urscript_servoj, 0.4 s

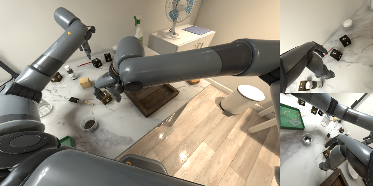R joints 102 36 -75 123 90 -49 25, 335 194 123, -1 -1 -100, 3 100 -1, 61, tips 17 11 124, 27 88 125, 6 88 124, -13 40 65. L joints 40 68 -17 94 46 -93 54, 629 473 142, -2 -1 -100, -79 -61 2, 68, tips 17 -5 124, 27 -90 125, 6 -89 125, -13 -41 67. Torso joints 440. Base. Head 13 50. Camera 126 17 441, 63 14 -76, 22 -98 0
servoj([1.7770, 0.6343, -1.3121, 2.1507, 1.5768, -0.8478, 0.4421]) # right
rq_move(93) # right
set_thumb([0.017, 0.011, 0.124]) # right
set_index([0.027, 0.088, 0.125]) # right
set_middle([0.006, 0.088, 0.124]) # right
set_ring([-0.013, 0.040, 0.065]) # right
servoj([0.7046, 1.1948, -0.3010, 1.6368, 0.8066, -1.6200, 0.9420]) # left
rq_move(75) # left
set_thumb([0.017, -0.005, 0.124]) # left
set_index([0.027, -0.090, 0.125]) # left
set_middle([0.006, -0.089, 0.125]) # left
set_ring([-0.013, -0.041, 0.067]) # left
set_torso([0.440])
set_base([0.000, 0.000, 0.0000])
set_head([0.2193, 0.8664])

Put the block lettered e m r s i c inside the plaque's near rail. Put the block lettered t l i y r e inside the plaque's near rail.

servoj([1.7459, 0.7397, -1.3652, 2.0054, 1.5743, -0.8564, 0.4386]) # right
rq_move(75) # right
set_thumb([0.017, 0.005, 0.124]) # right
set_index([0.027, 0.089, 0.124]) # right
set_middle([0.006, 0.089, 0.124]) # right
set_ring([-0.013, 0.040, 0.067]) # right
servoj([1.0258, 0.9651, -0.5766, 1.1095, 0.5712, -1.6057, 1.1817]) # left
rq_move(76) # left
set_thumb([0.017, -0.004, 0.124]) # left
set_index([0.028, -0.089, 0.125]) # left
set_middle([0.006, -0.089, 0.124]) # left
set_ring([-0.013, -0.040, 0.067]) # left
set_base([0.000, 0.000, 0.0001])
